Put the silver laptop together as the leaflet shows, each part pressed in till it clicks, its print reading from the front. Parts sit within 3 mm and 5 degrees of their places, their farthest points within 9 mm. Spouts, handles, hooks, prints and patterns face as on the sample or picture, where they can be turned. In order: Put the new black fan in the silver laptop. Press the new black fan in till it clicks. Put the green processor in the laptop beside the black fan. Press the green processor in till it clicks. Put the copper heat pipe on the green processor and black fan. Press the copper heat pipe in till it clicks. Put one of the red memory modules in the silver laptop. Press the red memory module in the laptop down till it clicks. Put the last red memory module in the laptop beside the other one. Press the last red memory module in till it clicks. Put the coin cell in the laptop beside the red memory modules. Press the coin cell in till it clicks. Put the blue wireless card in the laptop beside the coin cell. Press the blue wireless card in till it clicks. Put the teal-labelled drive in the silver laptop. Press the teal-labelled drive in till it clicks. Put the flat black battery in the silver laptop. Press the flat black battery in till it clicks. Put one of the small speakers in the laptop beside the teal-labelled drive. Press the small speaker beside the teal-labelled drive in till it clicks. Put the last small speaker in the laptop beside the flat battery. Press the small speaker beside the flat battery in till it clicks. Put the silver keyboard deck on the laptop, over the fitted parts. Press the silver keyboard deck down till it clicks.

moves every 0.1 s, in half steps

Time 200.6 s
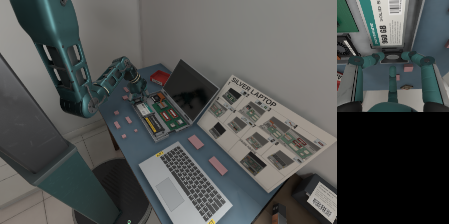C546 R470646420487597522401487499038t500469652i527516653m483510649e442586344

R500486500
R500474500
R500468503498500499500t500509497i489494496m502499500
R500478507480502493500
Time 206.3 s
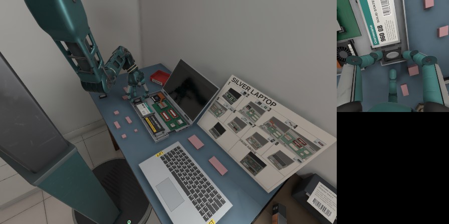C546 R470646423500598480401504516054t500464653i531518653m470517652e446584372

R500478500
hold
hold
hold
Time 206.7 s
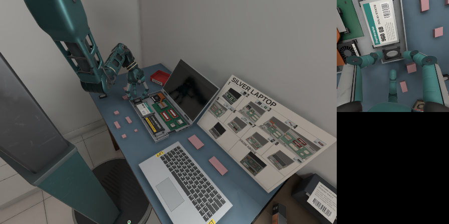C546 R470643423500598480401504516054t500464653i531518653m469518652e446584372

R502498497512494504500t500506500i495497500m505497500
R503496492524490508500t500511500i490494500m510494500
R502498487531488508500t500512500i489494500m510494500
R502500487531488508500t500512500i489494500m511494500
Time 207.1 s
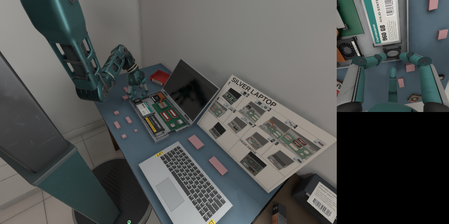C546 R470643422496600496400497509034t500475653i522513653m478513653e446586362

R501502488530488510500t500502499i498499499m502499499
R502506491530488510500t500502500i498499500m502499500
R502508491530488510500t500501499i498499499m502499499
R503508490528488509500t500503500
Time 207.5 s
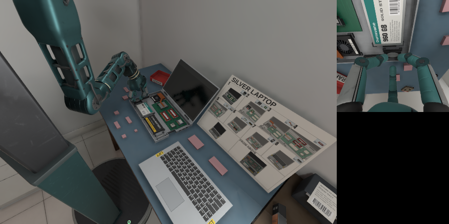C546 R471644420489598517401489499026t500479652i518511652m481511652e443586348

R503508492519492504500t500502500i498499500m501499500
R501510498t500500501
R499514502t500499500m501500500
R499518502t500501500
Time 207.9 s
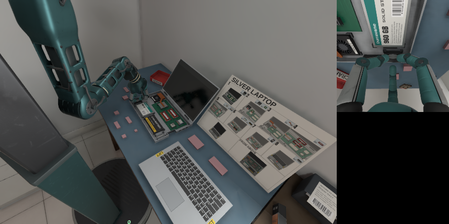C546 R471645420487597523401488496023t500481652i517510652m482510652e441585343

R499526502499500502500i499500500
R497530500
R496530502t500499501
hold
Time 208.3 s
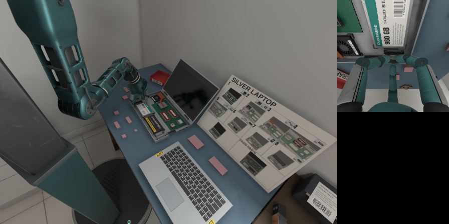C546 R472645420488596523401489496019t500483650i515509650m483510652e441585344

R493530502
hold
hold
hold
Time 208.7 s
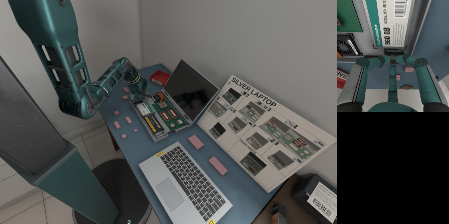C546 R472646421489596524401489496018t500484650i514508650m483510652e442585344

hold
R492514494
R492502494t500495502i504502502m499501500
R493488492t500494502i506504502m497502500
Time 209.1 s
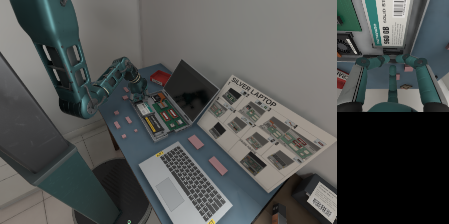C546 R471645420487597523401488495021t500481651i515509651m482510652e441586344

R493476492t500493502i507504502m496502501
R490470490i505503501
R484474488
R484482491
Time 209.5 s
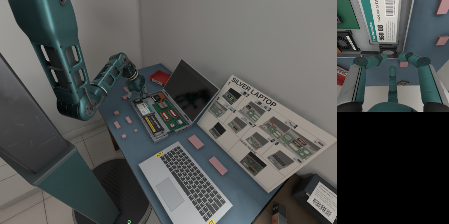C546 R469640418487597522401487496032t500476653i521512652m479512653e441585342

R491490496
hold
R498500499
hold
hold
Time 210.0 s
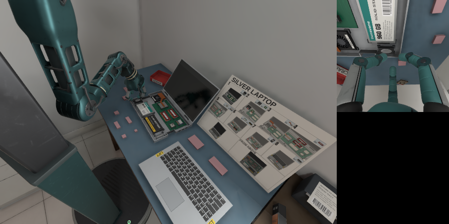C546 R468639418487597522401487496032t500476653i521512652m479512653e441585341

R479500504498486496500t500498500i502501500m498501500
R456498509496472492500t500492500i507504500m493504500
R436496512494460488500t500487500i511507500m488507500
R425496514492452487500t500487500i511507500m488507500
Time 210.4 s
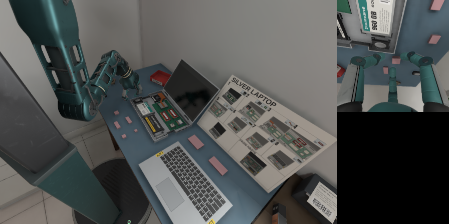C546 R460639419488598517402492479045t500469653i527515652m474515653e443585340

R415496516488446486500
R411496516485442486500
R408498516481442486500
R408500516476442485500
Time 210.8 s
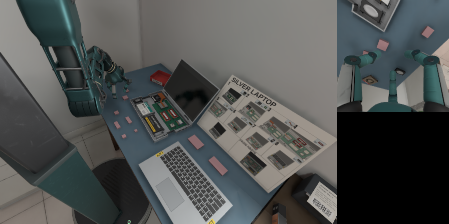C546 R442638422495600503418498443062t500460653i534520652m466520653e446586346

R412500517474446485500
R418500513471448486500
R429504512472456487500
R444508508476464489500
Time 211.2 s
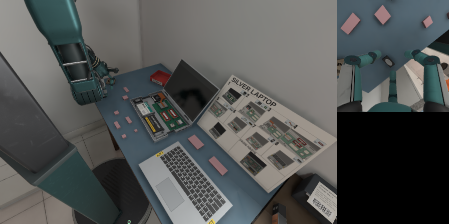C546 R425638424509598484444492418063t500460653i534520652m465520653e440586361

R469514504485480494500
R490518500
R500516500499500502500
R501510498
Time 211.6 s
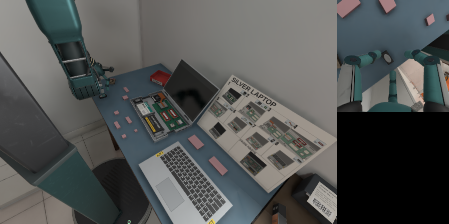C546 R421641425514597478451487414063t500460653i534520652m465520653e437585365

R502504501
hold
hold
hold
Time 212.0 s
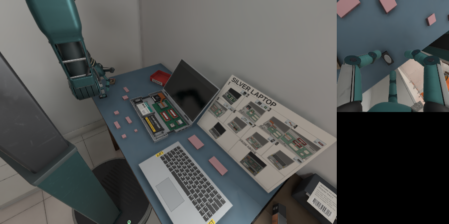C546 R421642425513597478451487414063t500460653i534520652m465520653e438585365

R502510497
R505520494
R504524495500502500500
R500522500
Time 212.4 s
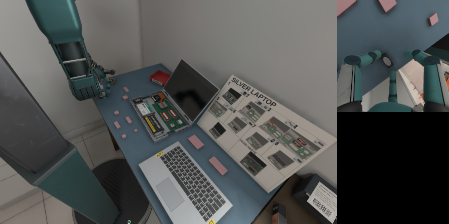C546 R422645424513597478451487414063t500460653i534520652m465520653e438585364

R499516502
R500508500
R500504500
hold
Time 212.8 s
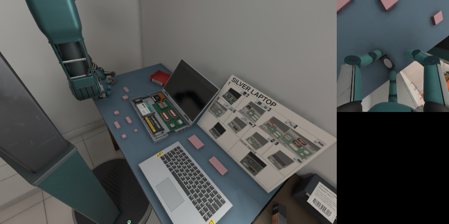C546 R422648424513597478451487414063t500460653i534520652m465520653e438585364

hold
hold
R498500503t500506500i495497500m506497500
R498500506t500512500i490494500m510494500
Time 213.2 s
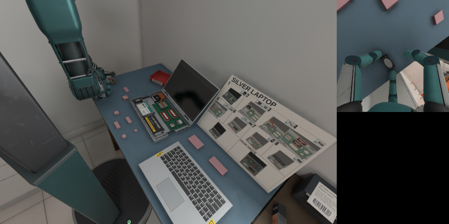C546 R422648424513597478451487414058t500463653i532519653m468519653e438585365

Rt500513500i490494500m511494500
Rt500513500i489494500m511493500
Rt500502498i499499499m504498498
R498502499t500505497i497498498m509495496
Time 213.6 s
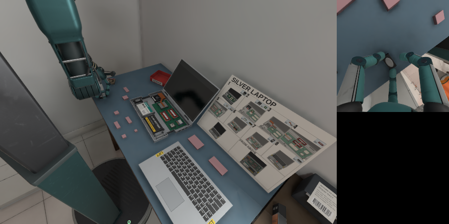C546 R422647425513597478451487414044t500469654i523513652m471516654e437585365

Rt500508496i495497497m513493494
Rt500511497i493496497m513493495
R500500500
R500494500t500510497
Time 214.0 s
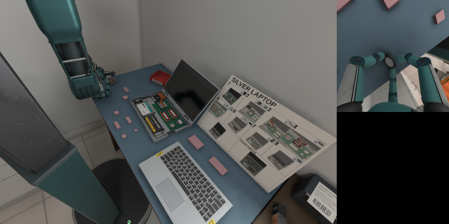C546 R421648425513597478451487414038t500469653i517510649m473516653e437585365

R500486500
R500474500
R502466501502502501500
R506476509506520509500
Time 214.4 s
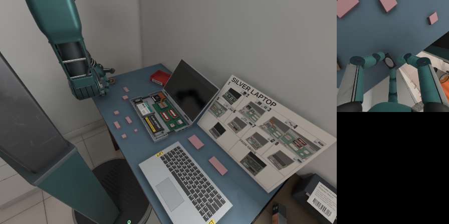C546 R421642425512597479449488415037t500469653i516509649m473516653e438585365

R510492520511540518500
R516502529515556526500
R520506533518564529500
R526508535518568529500
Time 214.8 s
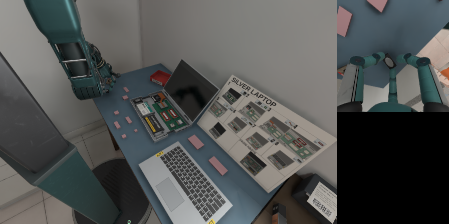C546 R424643431486599490421483440037t500469653i516509649m473516653e440585364

R532506534518570529500
R538502533518570526500
R542498534516570525500
R548496533516568525500
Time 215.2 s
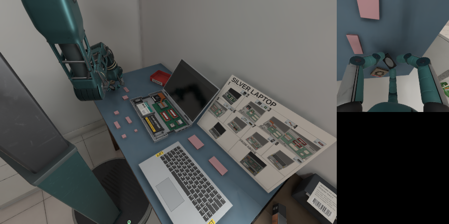C546 R432643439468594514406471482037t500469653i516509649m473516653e443585363

R552496531518568523500
R557494528517568520500
R561492526516568519500
R564492521514568521500
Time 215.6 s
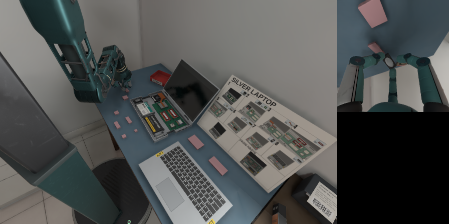C546 R444641446468585542413456524037t500469653i516509649m473516653e444586360

R570492517514568521500
R574492511516568519500
R578492506516570519500
R580490500514570518500
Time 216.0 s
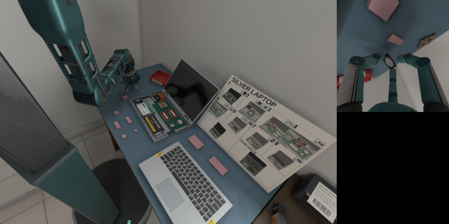C546 R460639448483575563442440555037t500469653i516509649m473516653e445586357

R581490496514568518500
R584490488514570518500
R586492482514570518500
R585492476514570518500
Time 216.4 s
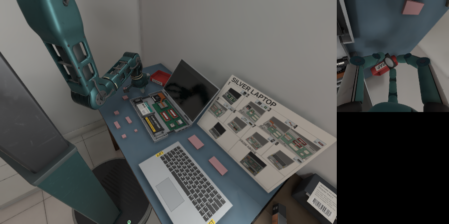C546 R479637446508568573482429568037t500469653i516509649m473516653e445586355

R583492470515570516500
R582492461515570516500
R579496454514570518500
R576498449514568518500
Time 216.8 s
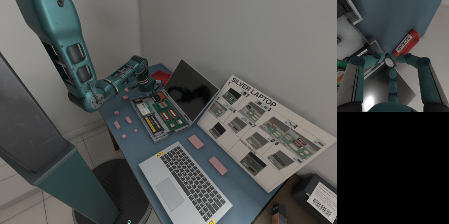C546 R496636437536563569525422558037t500469653i516509649m473516653e444586352

R572498444514570518500
R568500439514570518500
R564500435514570518500
R557502430514570518500
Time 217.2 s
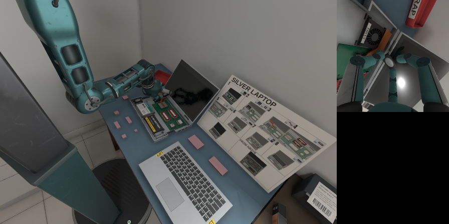C546 R511636423559563551558423528037t500469653i516509649m473516653e442586351

R551502426513570520500
R546504422513570520500
R542502421514570518500
R534504421515570516500
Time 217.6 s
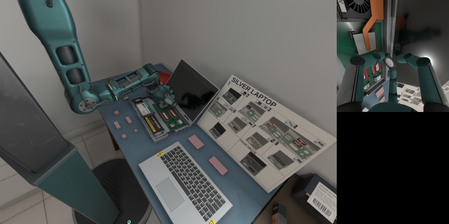C546 R521636406569568525572432487037t500469653i516509649m473516653e441586350

R526504419516570519500
R517506420516570519500
R513506422516568519500
R508506426517568518500
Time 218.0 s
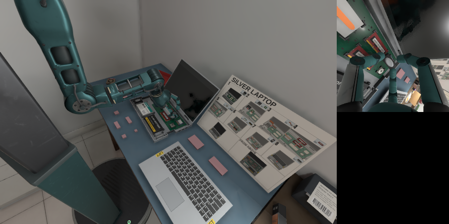C546 R524638389565576500563446445037t500469653i516509649m473516653e439586350

R502506427518568519500
R494506431520568520500
R489504434519570522500
R483502440520570520500
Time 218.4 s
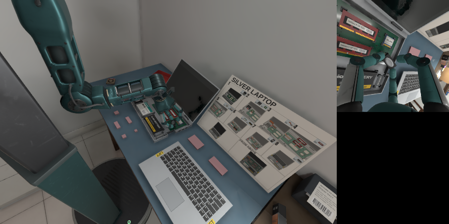C546 R522639374548586483534464413037t500469653i516509649m473516653e437586351

R479502444522568521500
R473502450524568521500
R471500458526566519500
R479498474516542512500
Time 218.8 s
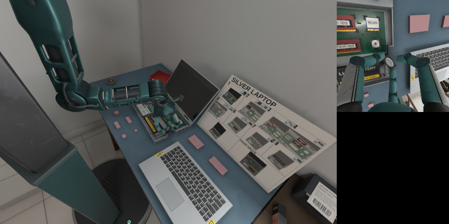C546 R516640364526595482493483402037t500469653i516509649m473516653e434585352

R492500491506516505500
R498500499499502502500
hold
hold
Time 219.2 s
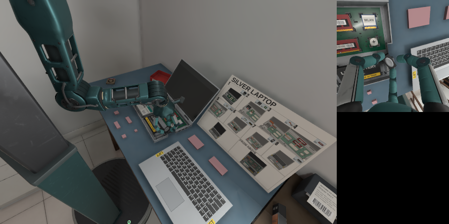C546 R515640364524595481490483402037t500469653i516509649m473516653e434585352

R485498486511528508500
R472498474521554518500
R468502473523560522500
R471510478519552522500
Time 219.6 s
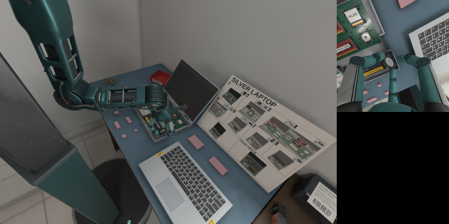C546 R510640360507599489459493409037t500469653i516509649m473516653e433585353

R484518488512530514500
R494520495
R500514500
R500510500
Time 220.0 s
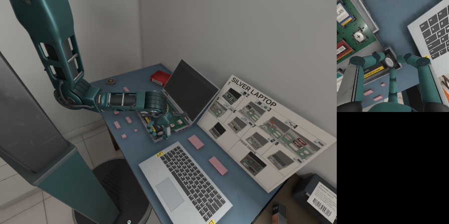C546 R508643359502600492452494413037t500469653i516509649m473516653e433585354

hold
hold
hold
R500504500500502500500
R500508500
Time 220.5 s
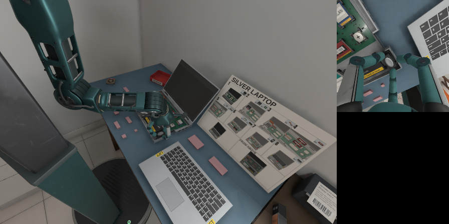C546 R508644359502600492451494413037t500469653i516509649m473516653e433585354

R498510499500502500500
R500508500
R500506500
hold
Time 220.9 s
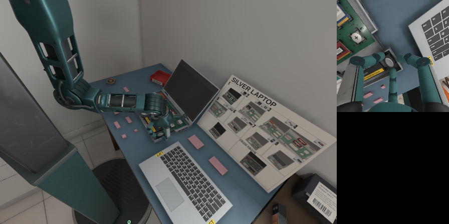C546 R508646359502600492451494413037t500469653i516509649m473516653e432585354

hold
hold
Rt500505498m506496498
Rt500499500m501500500
Ri501501500m499500500
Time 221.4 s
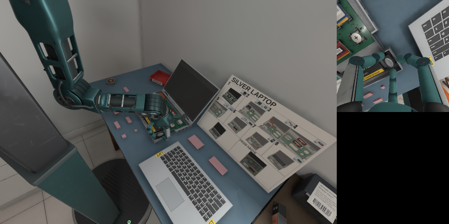C546 R508646359502600492451494413039t500468653i516509649m471517653e432585354

Rt500499500i502501500m499501500
Rt500498500i503502500m499501500
Rt500497500m498501500
Rt500495500i509505502m496502499
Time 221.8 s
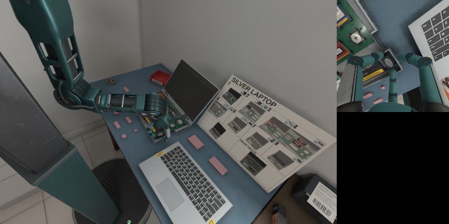C546 R508646359502600492451494413045t500465653i519511649m469518653e433585354

Rt500498500i510506503m498501500
Ri510506503m500500499
hold
R499496502
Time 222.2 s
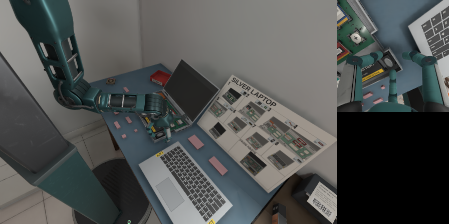C546 R508646359502600492451494413054t500464653i529517652m469518652e433585354

R500488500
R500486500i501501500
hold
hold
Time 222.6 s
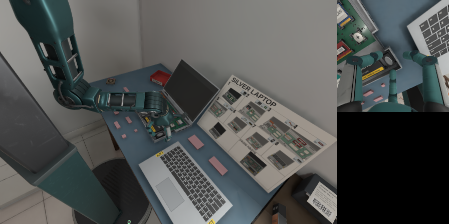C546 R508644359502600492451494413055t500464653i531518652m469518652e432585354

hold
R498498503494500495500t500507499i496498500m504498500
R496496505489500492500t500512499i491495500m509495500
R494496505486502489500t500513499i490494500m510494500
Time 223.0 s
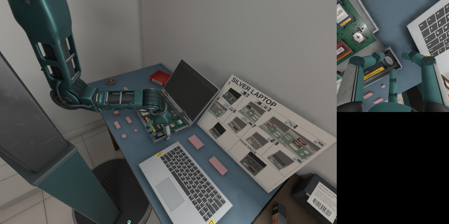C546 R508643359506599487450492414042t500472652i526515652m474515652e430585354

R494500505486502489500t500511500i490494500m510494500
R495504506486500489500t500504500i496498500m505497500
R496506505487500490500t500504500i496498500m504498500
R498508503493500492500t500501500i499500500m501500500
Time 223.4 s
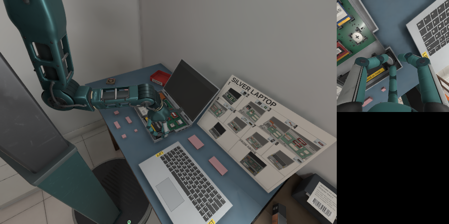C546 R507644360513597477449487415026t500480652i519511652m481511652e425584351

R499510502
R500514500t500501500i499499500m502499500
R500520497m501500500
R500526497t500499500
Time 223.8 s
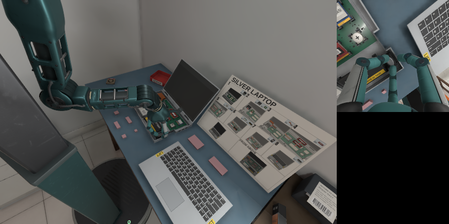C546 R507645360515596478449488415023t500482651i518510652m483510651e425584351

R500530497
R498530496
R496530495
R496530495
